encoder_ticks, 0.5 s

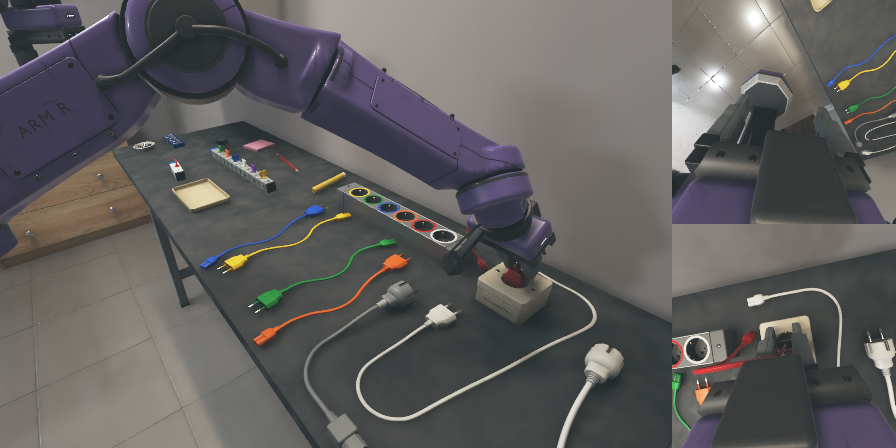R joints 134 43 -51 67 60 -33 -44, 407 -824 68, 40 -41 -82, -71 -70 0, 24. L joints 129 -8 75 53 90 123 -163, 481 -94 317, 0 0 -100, 0 -100 0, 94. Torso joints 606. Camera -106 -640 430, 85 16 -51, 16 -99 -5
3570,2539,1466,2808,2732,1678,1544,24,3518,1955,2907,2648,3073,3444,191,94,606

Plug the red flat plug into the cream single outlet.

3643,2493,1417,2879,2728,1673,1533,46,3518,1960,2909,2655,3074,3441,196,94,606
